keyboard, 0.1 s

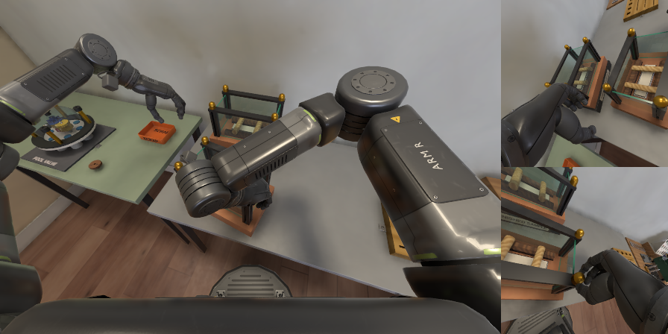R -4 433 222, 1 100 -1, 76 0 65, 10, tips 18 35 123, 24 66 126, 4 53 122, -12 58 121, -28 59 109. L -269 356 494, 0 100 -1, -90 -1 -43, 46, tips 15 -16 124, 21 -77 126, 4 -77 125, -12 -78 122, -28 -79 109. Base. Head 0 51. Camera 647, 0 79 62, 100 0 0

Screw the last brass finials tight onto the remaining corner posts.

R> w1 x10 thumb 0 -14 7 index 2 10 4
